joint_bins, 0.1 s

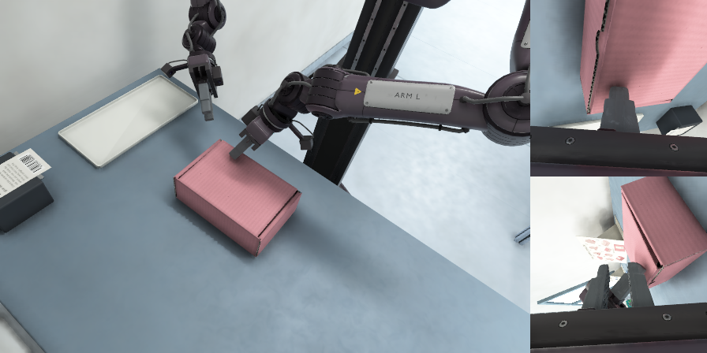R joints 2 69 -78 96 43 28 -27, 356 -232 144, 71 67 -22, -31 2 -95, 21. L joints 52 15 -102 92 -24 -43 46, 386 -128 104, 35 -41 -84, 94 10 34, 0. Torso joints 908. Base. Camera 852 140 732, -57 -23 -79, -52 84 13

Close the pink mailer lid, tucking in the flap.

128 128 128 128 128 128 128 48 127 128 127 127 130 129 127 0 128 128 128 128
